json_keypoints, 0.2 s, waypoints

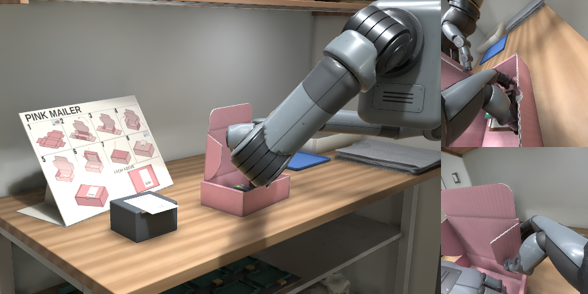R 519 -158 930, 28 66 -70, 96 -19 21, 40, tips 16 14 123, 26 72 124, 6 70 124, -15 70 121. L 437 -75 816, 2 -4 -100, -15 99 -4, 96, tips 17 13 122, 29 -106 124, 6 -108 125, -18 -107 121. Base. Camera -160 1202 1292, 48 -85 -23, -87 -49 1
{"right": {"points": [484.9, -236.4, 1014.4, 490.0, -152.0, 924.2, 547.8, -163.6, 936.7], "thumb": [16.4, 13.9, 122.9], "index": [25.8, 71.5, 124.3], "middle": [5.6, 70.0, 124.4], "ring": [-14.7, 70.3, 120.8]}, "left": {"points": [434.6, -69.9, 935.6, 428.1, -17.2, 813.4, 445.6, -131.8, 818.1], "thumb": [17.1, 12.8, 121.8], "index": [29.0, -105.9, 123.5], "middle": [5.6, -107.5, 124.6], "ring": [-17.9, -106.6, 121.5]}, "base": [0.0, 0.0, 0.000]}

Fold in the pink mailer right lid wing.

{"right": {"points": [487.2, -259.4, 1015.9, 487.6, -175.8, 924.6, 546.6, -187.4, 934.5], "thumb": [17.2, 13.5, 123.3], "index": [25.3, 71.2, 124.3], "middle": [5.6, 69.5, 124.3], "ring": [-14.4, 70.9, 121.1]}, "left": {"points": [435.6, -69.2, 923.4, 427.9, -20.0, 801.7, 444.6, -126.6, 805.4], "thumb": [19.0, -0.9, 125.8], "index": [29.4, -105.7, 123.9], "middle": [5.6, -103.2, 125.9], "ring": [-18.1, -106.7, 121.4]}}
